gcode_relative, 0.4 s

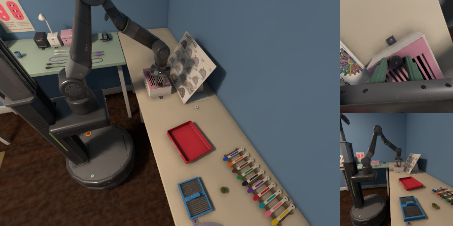R 519 -36 95, 0 0 -100, -87 49 0, 37. Base. Camera 255 -737 749, 28 56 -78, 93 -37 7

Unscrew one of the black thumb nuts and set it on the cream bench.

G91 G1 X-0.1 Y-0.1 Z0.3 A-0.1 B0.0 C-49.1 S37.0
